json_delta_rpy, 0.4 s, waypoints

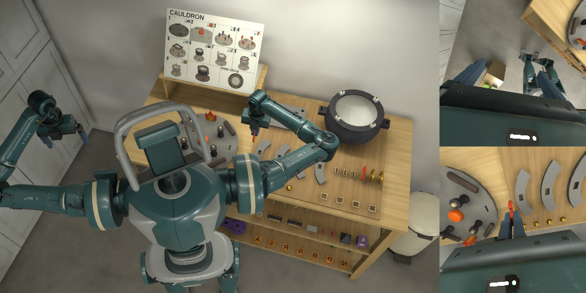R 429 -304 158, 0 1 -100, -38 -92 -1, 5. L 299 364 403, 0 0 -100, 0 -100 0, 110. Base. Camera -483 -111 1469, 55 -3 -84, -10 -99 -4

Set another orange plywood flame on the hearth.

{"right": {"position": {"x": 52.2, "y": 136.7, "z": 5.2}, "rotation": {"roll": 0.1, "pitch": -0.1, "yaw": 0.0}, "grip": 0.00}, "left": {"position": {"x": 0.0, "y": 0.1, "z": 0.0}}}
